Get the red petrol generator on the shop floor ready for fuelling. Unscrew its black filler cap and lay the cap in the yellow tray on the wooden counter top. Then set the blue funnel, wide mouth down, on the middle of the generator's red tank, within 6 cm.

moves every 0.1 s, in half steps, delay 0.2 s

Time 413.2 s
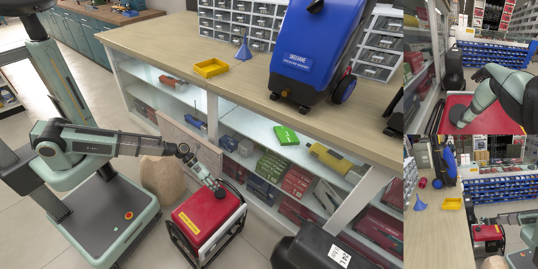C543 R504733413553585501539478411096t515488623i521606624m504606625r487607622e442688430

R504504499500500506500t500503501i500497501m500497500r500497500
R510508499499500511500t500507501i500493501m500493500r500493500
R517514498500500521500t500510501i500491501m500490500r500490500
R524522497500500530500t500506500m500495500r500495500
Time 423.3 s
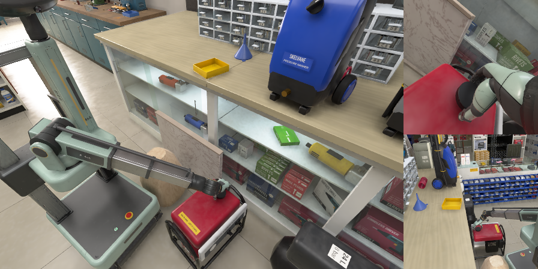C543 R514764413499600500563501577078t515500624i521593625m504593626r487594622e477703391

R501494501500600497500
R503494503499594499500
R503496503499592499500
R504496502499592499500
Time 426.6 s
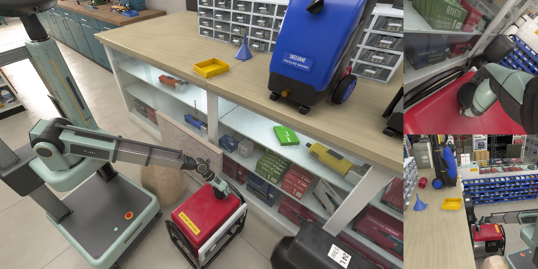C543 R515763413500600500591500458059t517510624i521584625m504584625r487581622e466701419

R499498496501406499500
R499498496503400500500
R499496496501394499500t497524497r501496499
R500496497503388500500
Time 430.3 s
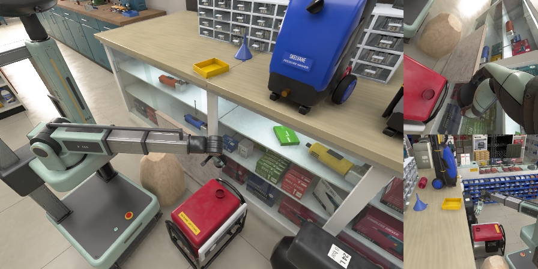C543 R512695416545589503457518588059t515510624i521583625m504584626r487581621e481645394

R486362526521526484500
R486362529523528487500
R487362530526528490500
R488364535527530492500
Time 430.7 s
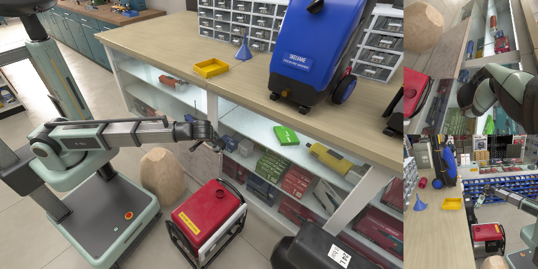C543 R510672421555583505472512595059t515510624i521583625m504584626r487581621e469628395

R489364539530532495500t501518498i499490499
R489364545531532496500
R490366546534534499500
R492370548535534500500
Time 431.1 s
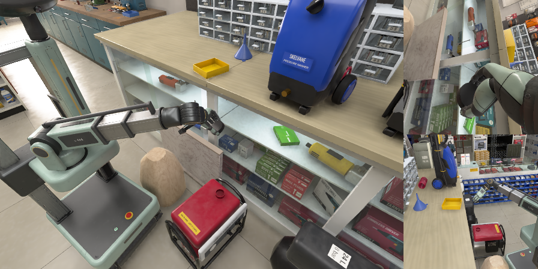C543 R508648427560580508490498599059t515509624i521583625m504584626r487581621e460614397

R492376551535534503500
R491382553535534503500
R493388555534536505500
R494394554535536506500
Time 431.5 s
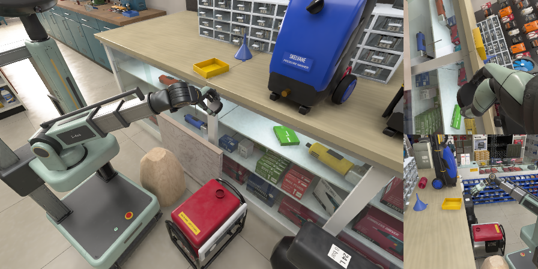C543 R506629434561579511507481598059t515509624i521583625m504584626r487580621e453600402

R494398556534534507500
R494404556534534507500
R494410559534534507500
R495416561533536510500
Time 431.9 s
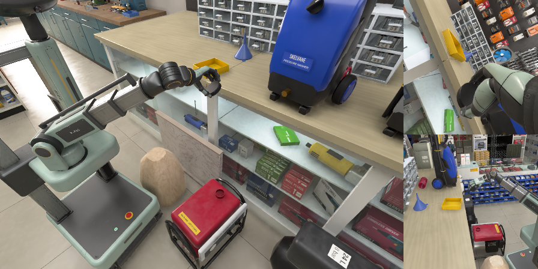C543 R505608445560579514531461587059t515509624i521583625m504584626r487580621e447589410

R494424562532534512500
R494430565533534513500
R492436566532534514500
R494442568532536514500
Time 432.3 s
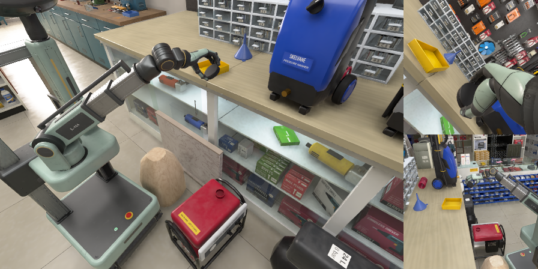C543 R504596455558580516548450572059t515509624i521583625m504584626r487580621e442581421

R494448568530536516500
R493456570529536517500
R492462572527536518500
R492468575527536518500
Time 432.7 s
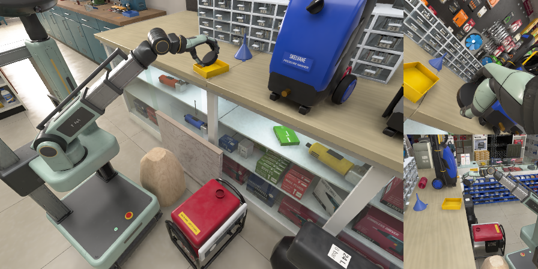C543 R503585468554582519568444548059t515509624i521583625m504584626r487580621e438573434

R490474576526536520500
R490482579524538521500
R490488579523538522500
R490496582522538521500
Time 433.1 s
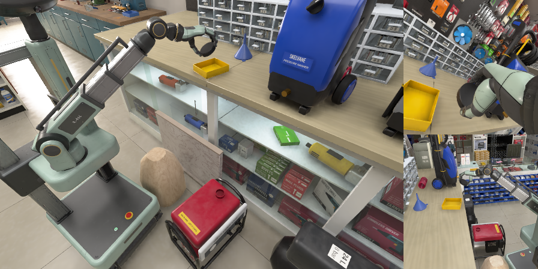C543 R501581481549585521582447523059t515509624i521583625m504584626r487580621e436567450

R490502582520536522500
R489508577519534521500
R491510570516530521500
R493510555512524516500
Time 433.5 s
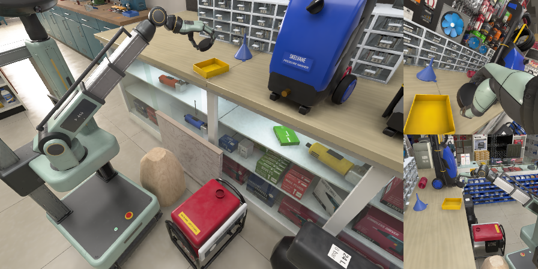C543 R499580496542588521590457498059t515509624i521583625m504584626r487580621e435563468

R495508539508518512500
R497504521
R498500507503504503500
hold
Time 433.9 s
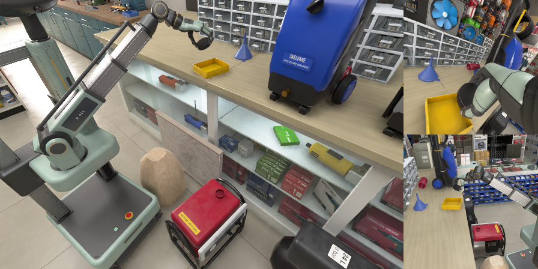C543 R497582504537590522592466483059t515509624i521583625m504584626r487580621e436561481

R500498497
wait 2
R501500499497496503500
R504504502493490504500
R510510505487480504500
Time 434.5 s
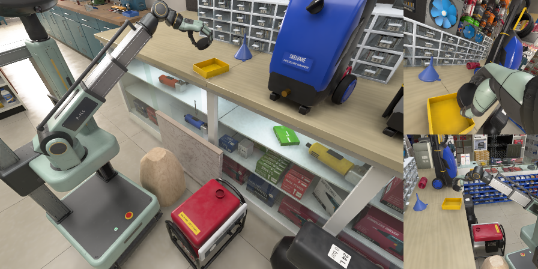C543 R497583506537590522593467481059t515509624i521583625m504584626r487580621e436560483

R512514508483470505500
R515518511480464507500
R515522514480460510500
R515524514478460512500
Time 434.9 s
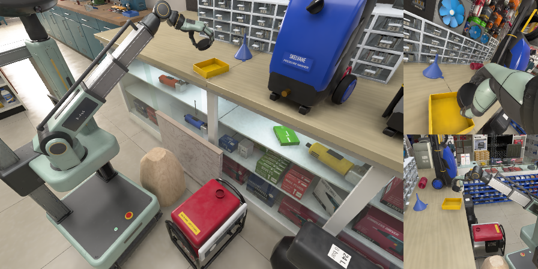C543 R498585507533592520595468492059t515509624i521583625m504584626r487580621e439560483

R516526512478460512500
R515528514479460513500t501518498r501498500
R516532515482458513500
R519536515484458515500
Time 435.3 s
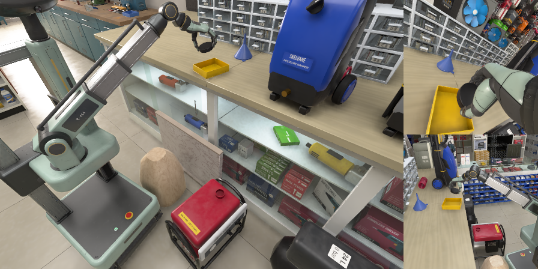C543 R500588509524596515595474515059t515509624i521583625m504584626r487580621e446560481

R519544515483460518500
R520558517485462519500
R518570517486464520500
R516574512488474516500
